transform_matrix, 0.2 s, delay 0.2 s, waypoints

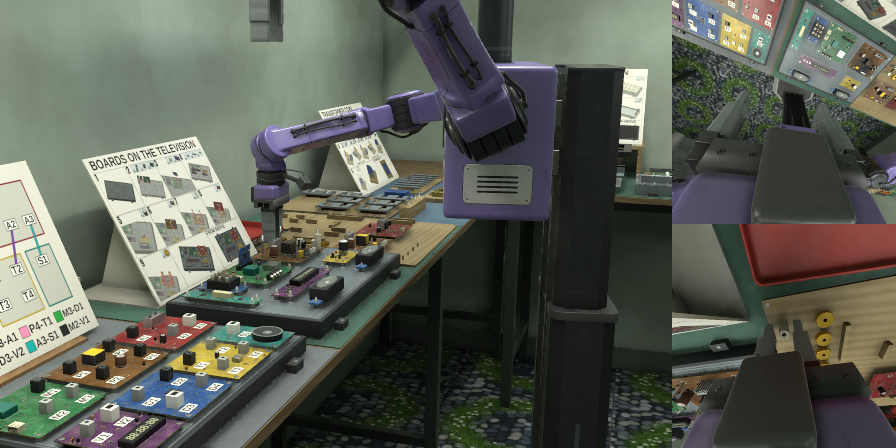R 516 -361 837, 0 0 -100, -21 -98 0, 27. L 407 196 1287, 0 0 -100, 0 -100 0, 94. Base. Camera 133 1513 1275, 12 -97 -21, -99 -13 1
right matrix: 0.978 -0.207 0.000 0.516 -0.207 -0.978 -0.004 -0.361 0.001 0.004 -1.000 0.837; gripper: 0.027
left matrix: 1.000 0.000 0.000 0.407 0.000 -1.000 0.000 0.196 0.000 0.000 -1.000 1.287; gripper: 0.094
base: 0.000 0.000 0.000

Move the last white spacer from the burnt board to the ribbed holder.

right matrix: 0.980 -0.198 0.000 0.516 -0.198 -0.980 0.000 -0.361 0.000 0.000 -1.000 0.847
left matrix: 1.000 0.000 0.000 0.406 0.000 -1.000 0.000 0.196 0.000 0.000 -1.000 1.286
